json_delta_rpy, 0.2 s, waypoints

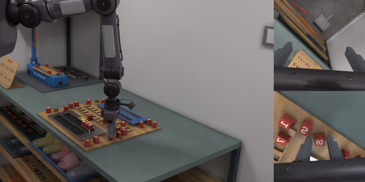R 112 -549 35, 0 -1 -100, -100 8 0, 31. L 442 319 364, 0 0 -100, 0 100 0, 110. Base. Camera -1256 -801 683, 95 10 -31, 13 -99 5

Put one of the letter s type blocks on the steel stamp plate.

{"right": {"position": {"x": 0.1, "y": -0.2, "z": 0.1}, "rotation": {"roll": 0.0, "pitch": -0.1, "yaw": 0.0}, "grip": 0.00}, "left": {"rotation": {"roll": 0.0, "pitch": -0.1, "yaw": 0.0}}, "base": {"forward": 0.0, "left": 0.1, "turn_left": 0.0}}
